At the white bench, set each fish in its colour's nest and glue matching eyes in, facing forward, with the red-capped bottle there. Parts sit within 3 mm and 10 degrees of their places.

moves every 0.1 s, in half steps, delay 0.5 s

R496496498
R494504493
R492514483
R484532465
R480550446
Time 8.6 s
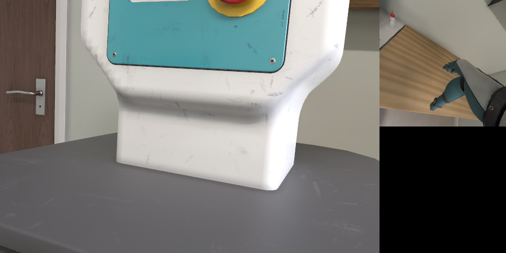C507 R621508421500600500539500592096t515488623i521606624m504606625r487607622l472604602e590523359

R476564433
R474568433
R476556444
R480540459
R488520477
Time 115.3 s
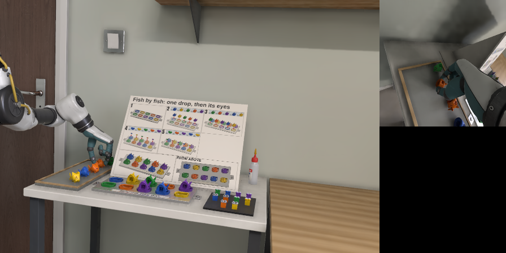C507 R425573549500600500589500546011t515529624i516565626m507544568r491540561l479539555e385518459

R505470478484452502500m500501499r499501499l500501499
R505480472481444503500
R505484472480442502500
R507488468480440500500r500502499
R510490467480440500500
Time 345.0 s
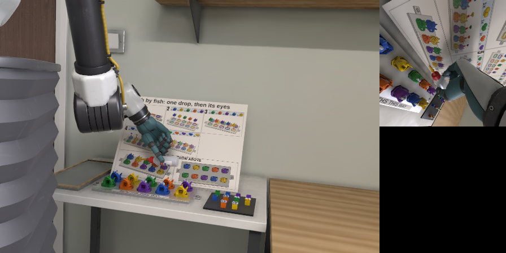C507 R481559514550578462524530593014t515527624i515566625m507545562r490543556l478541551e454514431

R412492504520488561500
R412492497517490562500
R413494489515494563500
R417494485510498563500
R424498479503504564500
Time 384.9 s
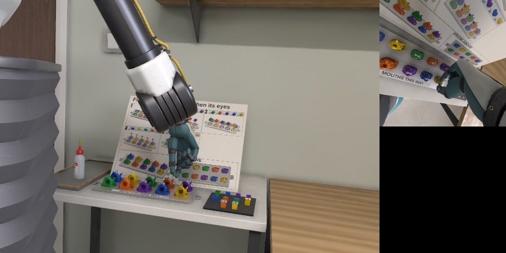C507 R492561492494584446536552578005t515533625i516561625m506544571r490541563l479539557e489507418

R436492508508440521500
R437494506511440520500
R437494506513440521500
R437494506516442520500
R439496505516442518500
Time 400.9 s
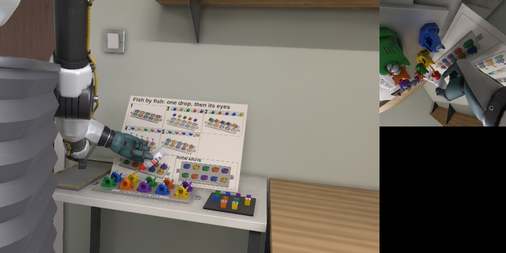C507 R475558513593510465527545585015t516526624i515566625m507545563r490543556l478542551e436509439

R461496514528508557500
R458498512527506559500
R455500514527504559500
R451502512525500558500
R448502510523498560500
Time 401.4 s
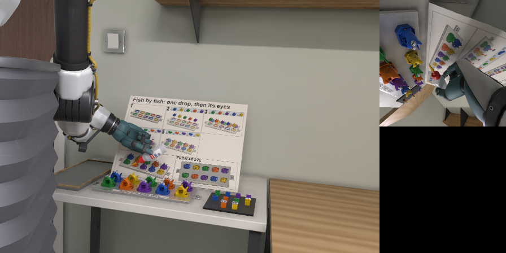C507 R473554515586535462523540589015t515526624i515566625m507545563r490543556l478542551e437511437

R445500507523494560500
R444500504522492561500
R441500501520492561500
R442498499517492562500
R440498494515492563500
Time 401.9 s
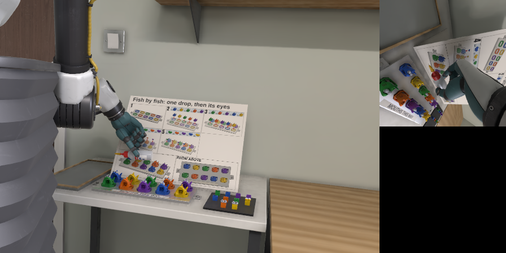C507 R461557520554580473509527596015t515526624i515566625m507545563r490543556l478542551e440513431

R441498490515494563500
R441500486511496566500
R443500480507500566500
R446500479502504566500
R453502478499508563500
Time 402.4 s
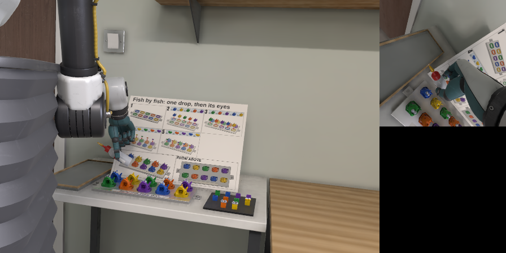C507 R445558522506599491493509599015t515526624i515566625m507545563r490543556l478542551e448516423

R459506478493512562500
R467512480491516557500
R476520485491514546500
R483528489493512532500
R490526493497506518500
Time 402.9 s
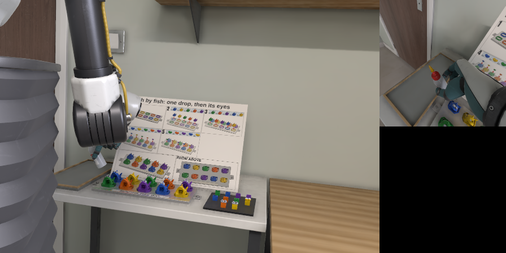C507 R428558518452588499490496599015t515526624i515566625m507545563r490543556l478542551e460518415

R495522496
R498510499
hold
hold
hold
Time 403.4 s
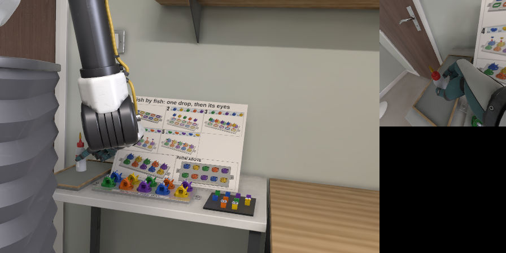C507 R419561514419559502502499600015t515526624i515566625m507545563r490543556l478542551e464517410

R498498499
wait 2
R498500499
R498504499
R498508499
R498506499
R498504499t500508498i501493498
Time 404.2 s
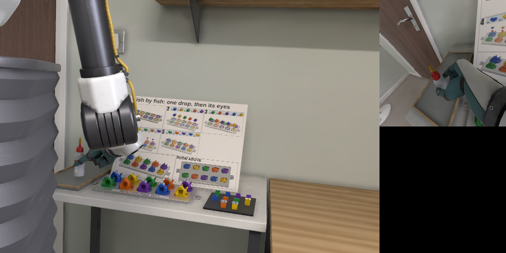C507 R419564514418556503503500600015t515526624i515566625m507545563r490543556l478542551e464517411

Rt500503500i500497500
Rt500499500i500501500
Rt500497500i500503500
Rt500495500i500505500
Rt500490500i500511500m500499505r500498504l501498502
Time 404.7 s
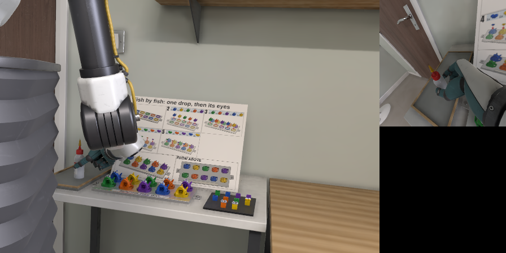C507 R419566514418556503503500600015t515526624i515566625m507545563r490543556l478542551e464517411

Rt500493500i500508500m500499506l500499503
Rm500500506r500498507l501498506
Rm500500506l500499505
Rm500500505l500499502
Rm500499504r500500502l500500502
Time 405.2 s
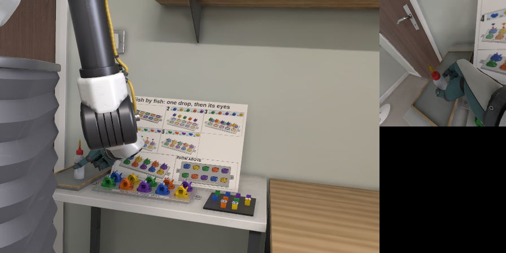C507 R419566514418556503503500600021t514522625i515570626m507545563r490543556l478542551e464517411

Rr500500502
Rm500500501
Rr500500502l500500501
hold
hold
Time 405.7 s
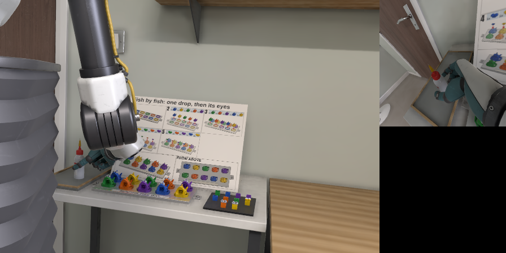C507 R419566514418556503503500600029t514516625i515577625m507544572r490541563l478539557e464517411

Rl501500501
hold
R497498501
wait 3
R504490500
R511478500
R522464499
R536454496496500498500t500506500i500494500
R553454492489502495500t500512500i500488500
R570462488480504491500t500512500i500488500
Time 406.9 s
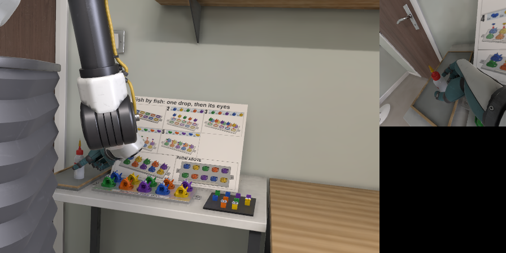C507 R419566514418557503503500600029t514516625i515577625m507544574r490541566l479539560e464517412

R585478484471508487500t501505499i501495499l500500499
R599492481462512482500t500503500i500497500l500499500
R603500478461516479500t500502499i500496499l500500499
R603504478462518477500t501507499i501492499m500500498r500500498l500500498
R603504477463522475500t500501500i500499500m499500500r500499500l500501500
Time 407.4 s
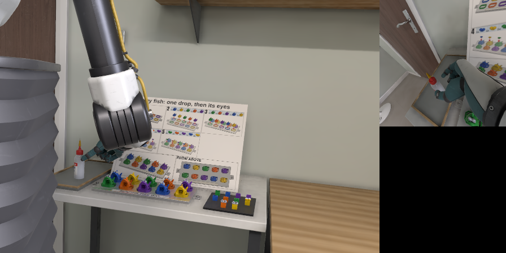C507 R427558514418558501504503600022t514521625i515572626m507544574r490541566l479539560e472516409

R603504477466526473500t500504499i500497499m500500499r500500499l500500499
R605506473467528471500t500498501i499504501m500500502r500500501l500500502
R603506472469530471500m500500501
R603504472471534470500l500500501
R604504470474536469500
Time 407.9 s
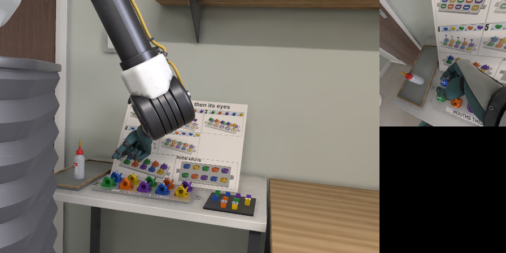C507 R452557508428568491518531593009t515530624i515562625m507544574r490541566l479539559e490508409

R602504469477538468500
R602504469478540469500
R602504469481542468500
R601504467484542467500
R600502464487544464500
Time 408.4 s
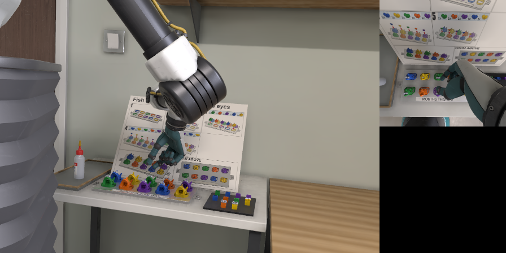C507 R477559502441580486546547576009t515530624i515563625m506544574r490540566l479539560e502499409

R598502463491546464500
R596502463493548465500
R596502463496548464500
R592502463500548463500
R580508465504546465500
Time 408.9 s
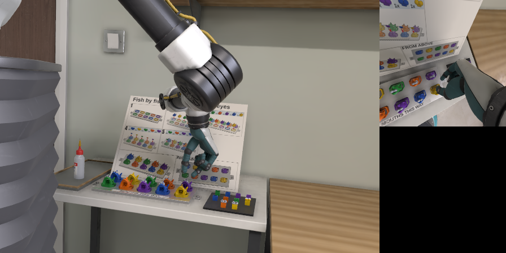C507 R507561494462592488582539541010t515530624i515564625m506544574r490540566l478539560e508494408

R563516470506538470500
R544522478506528476500
R525522487504516486500
R509518495501508494500
R498510499
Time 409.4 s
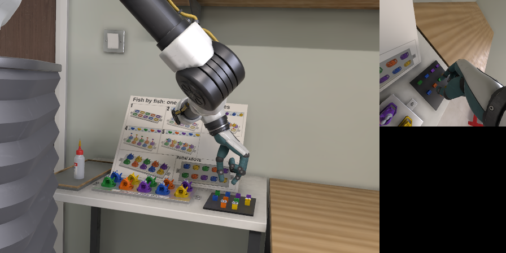C507 R534562485488599494599512500010t515530625i515564626m506544574r490540566l478539560e508493407

hold
hold
hold
R498504499
R498510499
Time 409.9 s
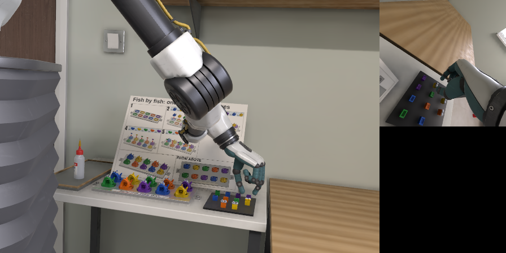C507 R545568480504600499597495478010t515530624i515564626m506544574r490540566l478539560e503498408

R498514499
R499510502
R499508502
R497504501
R496502498
hold
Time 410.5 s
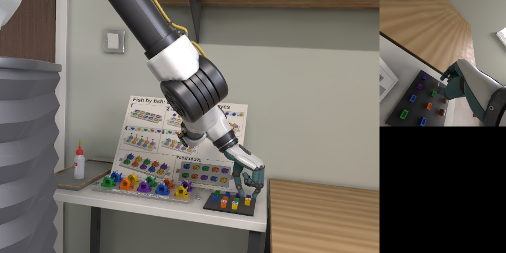C507 R545570480505600499597495478010t515530625i515564626m506544574r490540566l478539560e502500409

R498498499t500505500i501495500
hold
Rt500505500i501494500
Rt500502499i500498499
Rt500503499i500496499m500500498r500500499l500500499
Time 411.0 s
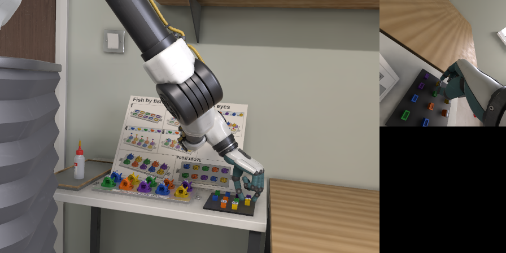C507 R545572480505600499597495478009t515531624i515564626m506544574r490540566l478539560e500501410

Rm500500497r500500498l500500498
Ri500497499r500500497
Rl501500498
hold
hold
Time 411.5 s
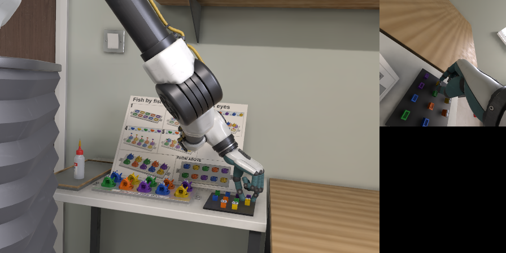C507 R545573480505600499597495478005t515532625i516561626m506544574r490540566l478539560e500501410

R498494499
R498490499
R497484501
R497480501
R497476501
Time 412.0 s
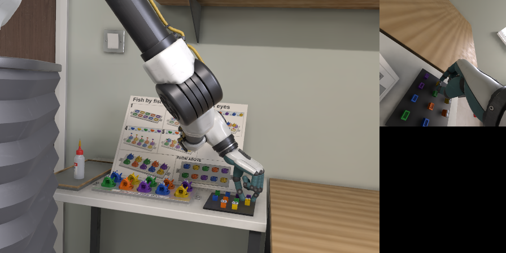C507 R545573480505600499597495478005t515532625i515560625m506544572r491540563l479539557e500501410

R498476499
R498482499
R498492499
hold
hold
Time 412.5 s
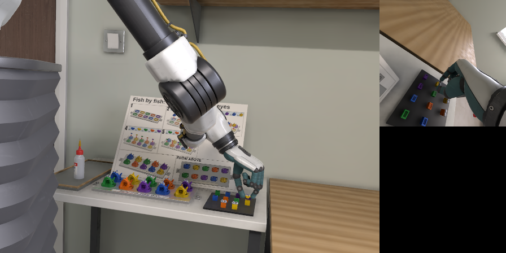C507 R545570480505600499597495478005t515532625i515560625m506544572r491540563l479539557e501500409

hold
R491494505497494503500
R481492509490486509500
R464488517483472515500
R451488523478460521500
R444486529475454524500
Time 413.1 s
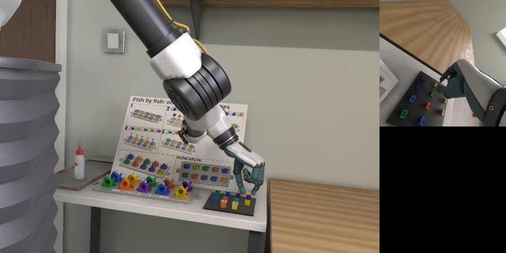C507 R545568480505600499597495478005t515532625i515560625m506544572r491540563l479539557e503498409

R441488527476450527500
R438490528478448527500
R439490526480448526500
R437490525482446527500
R436490523482444527500
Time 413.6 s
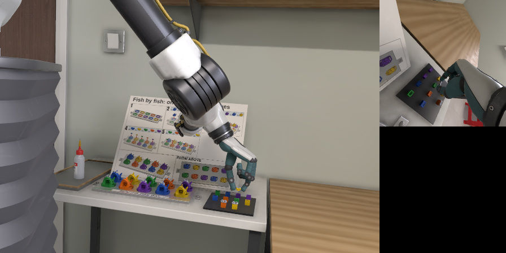C507 R537566483495599486600505500005t515532625i515560625m506544572r491540563l479539557e503498410

R436492523486444527500
R438492524489444526500
R437492521492442525500
R438490519494442525500
R438492519496442524500
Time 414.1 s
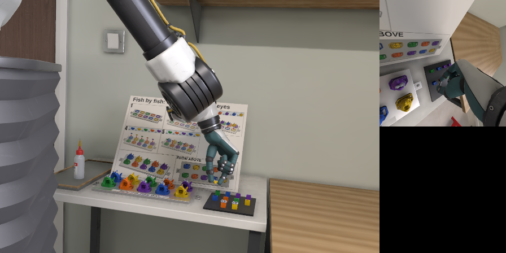C507 R523564488485592465589529537005t515532625i515560625m506544571r491540563l479539557e500500416

R439492520499442523500
R438494519501442524500
R439492520501442522500
R439494520504442521500
R439492520506440522500
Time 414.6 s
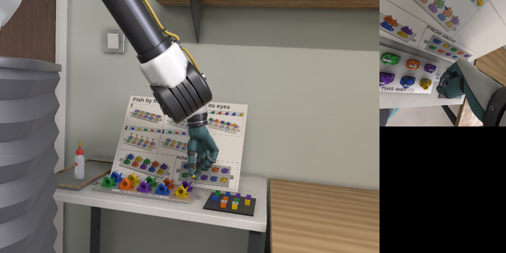C507 R506562494488584447547552571005t515532625i515560625m506544571r491540563l479539557e496502421

R440492518508440521500
R443492517511442520500
R444494515513442521500
R442494514515442521500
R444494515516442520500
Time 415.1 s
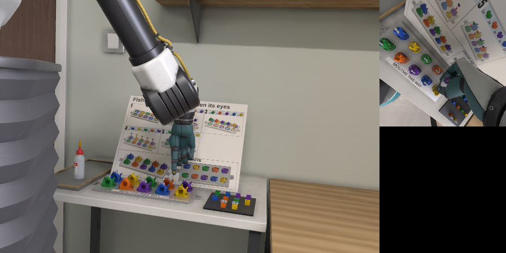C507 R491561499500584445495555583005t515532625i515560625m506544571r491540563l479539557e490504425

R445492516518444519500
R447494512521442518500
R450496511522442516500
R452498510522444516500
R459502511522448516500
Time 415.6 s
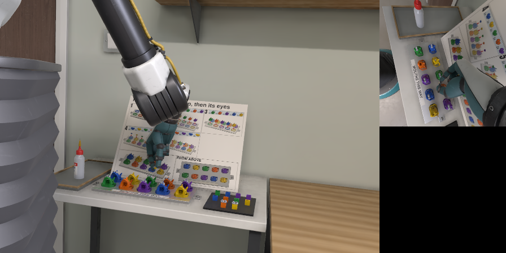C507 R477560504510590457445541573005t515532625i515560625m506544571r491540563l479539557e485505429

R467512506521454513500
R475520502518466510500
R484522502510480507500
R494518499504490502500
R498508499
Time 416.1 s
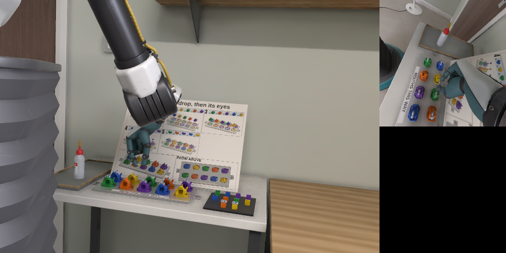C507 R466560508513597477413522545005t515532625i515560625m506544571r491540563l479539557e480507432

hold
hold
hold
hold
R498496499497496501500
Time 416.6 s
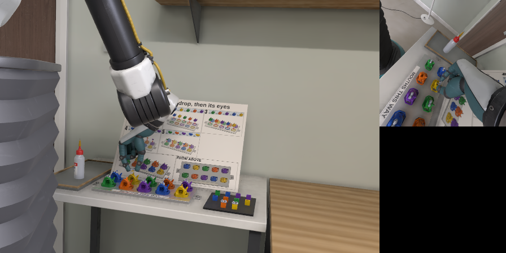C507 R460566510510599492403511522005t515532625i515560625m506544571r491540563l479539557e476508433

R497498501493492501500
R498500504481492503500
R499504508470494505500
R498504510463496506500
R497504507465498507500
R498502504477500503500
R499502497
R499502493
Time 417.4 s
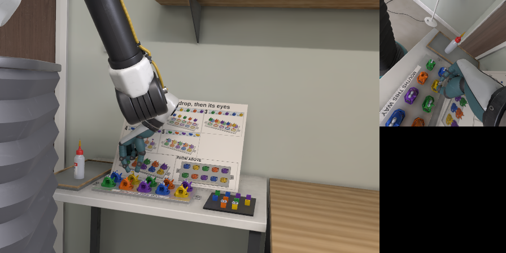C507 R460566510509599487402511517005t515532625i515560625m506544571r491540563l479539557e474506438

hold
R499498497
R497498501
R497498501502500501500
R498498499506502502500
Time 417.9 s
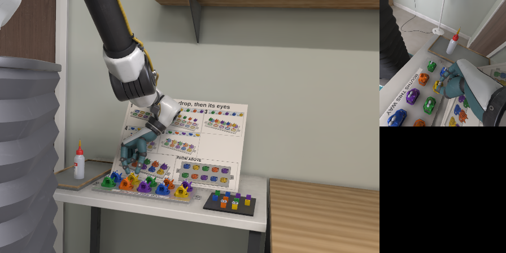C507 R460568511505593464401511513005t515532625i515560625m506544571r491540563l479539557e466496455

R501498494513502505500
R502496490519502510500
R502496490523502512500
R502498490525502513500
R499498493518502510500
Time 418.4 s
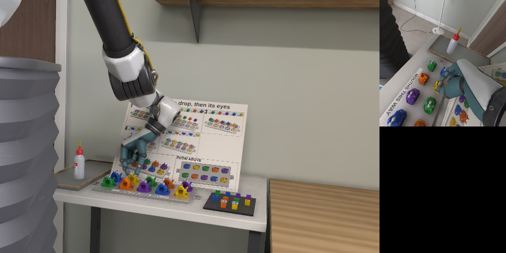C507 R460568511505593465401511513005t515532625i515560625m506544571r491540563l479539557e466496455

hold
R498496499502500501500
hold
hold
R500498496509500504500
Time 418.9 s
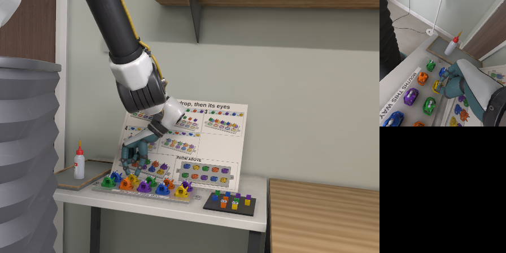C507 R460569511497598480401500516005t515532625i516560625m506544571r491540563l479539557e474502444

R501498492518502510500i500499500m500500499
R501498492514502508500t500501500
R500498496t500499500i500501500m500500501
Rt500496500i500503500m500500501
Rt500495500i500505500
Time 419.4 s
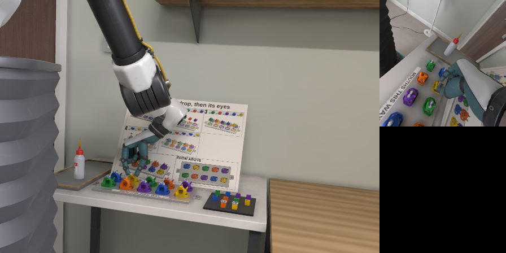C507 R460569511495599484401498516005t515532625i516560625m506544571r491540563l479539557e476503442

hold
Rt500498500m500500501r500500501l500500501
Rr500500502l500500502
R499496497
Rm500499501r500500502l500500502
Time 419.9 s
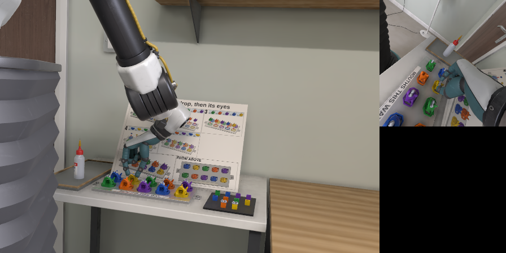C507 R460569510491599492402492516007t515531625i516562626m506544572r491540563l479539557e479504437

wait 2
R498490499m500500501
R497482501500502500500t500495500i499505500
R493470501496512500500t500489500i499511500
R486464503493522501500t500490500
R473468506489536506500
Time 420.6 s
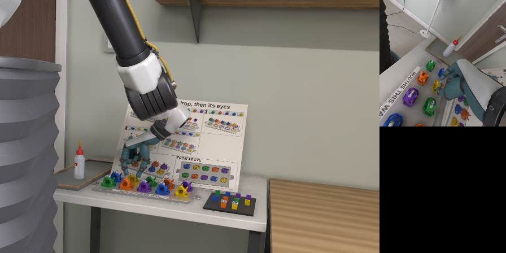C507 R460569510491599492402492516013t515527625i515566626m506543574r491540565l479539559e479504437

R464476509485548509500
R457482508482554512500
R454486506483556515500
R452490506481556518500
R455490505482552523500
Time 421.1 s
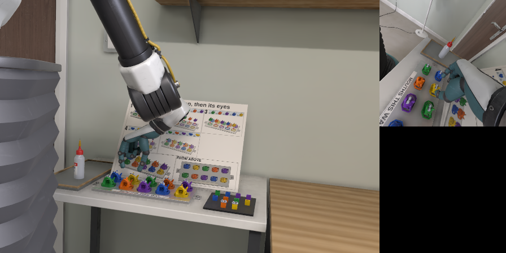C507 R459563511489599489404492527027t515518625i515576626m506544575r491540565l479539560e481504435

R457490504483552525500
R456492501482550527500
R456492501481548529500
R458492502481548533500
R459492500481548535500
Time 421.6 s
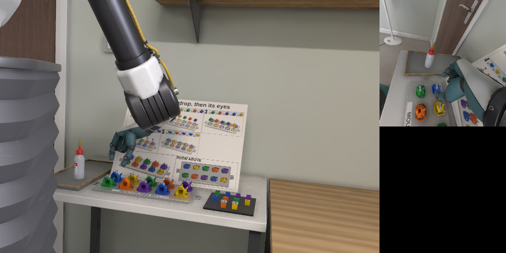C507 R447560513470594483428489569029t515517625i515577626m506544575r491540565l479539560e481508428

R462494497481546535500
R464492498483542536500
R467492497483538534500
R473494497488528528500
R481496498492518518500
